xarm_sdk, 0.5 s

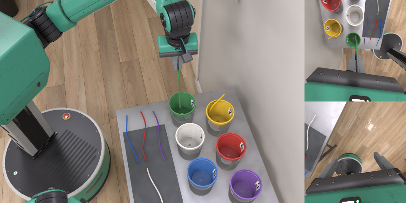R 643 -257 995, 0 0 -100, 0 -100 0, 110. L 644 292 1140, 0 -1 -100, -79 -61 1, 4. Camera 1005 -273 1996, -35 41 -84, 83 56 -7
right.set_servo_cartesian([643.4, -256.6, 994.8, 180.0, 0.1, 0.0])
right.set_gripper_position(850)
left.set_servo_cartesian([643.8, 292.4, 1140.1, 179.7, -0.4, -52.5])
left.set_gripper_position(28)

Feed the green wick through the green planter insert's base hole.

right.set_servo_cartesian([643.7, -256.6, 994.2, 180.0, 0.0, 0.0])
left.set_servo_cartesian([629.6, 331.3, 1095.8, 179.6, -0.2, -52.5])
left.set_gripper_position(0)
